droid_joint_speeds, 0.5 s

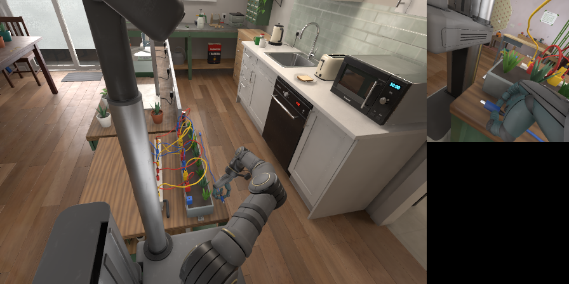R joints -32 78 53 65 -25 89 -93, 204 359 825, -1 -41 -91, -100 2 0, 1, tips 15 28 90, 15 47 91, 5 36 57. Torso joints 562. Base. Camera -1 -165 1595, 21 75 -63, 97 -23 6

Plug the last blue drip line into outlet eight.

[0.14, -0.76, 0.19, 0.40, 0.08, -0.03, 0.36, 1.00, 0.001, 0.002, 0.000, 0.000, 0.000, 0.000, 0.000, 0.000, -0.003, 0.000, 0.000, 0.000, 0.000]
